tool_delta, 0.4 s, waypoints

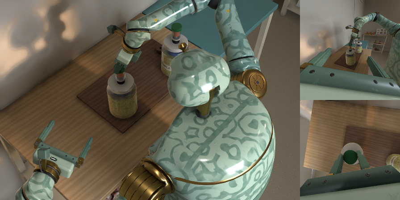R -115 1064 994, -36 92 12, 33 0 94, 42. L -233 963 634, 31 7 95, 91 25 -32, 110. Base. Camera 1331, 0 79 62, 100 0 0

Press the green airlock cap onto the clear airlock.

R501500497499500500529 L500501500 B500500500
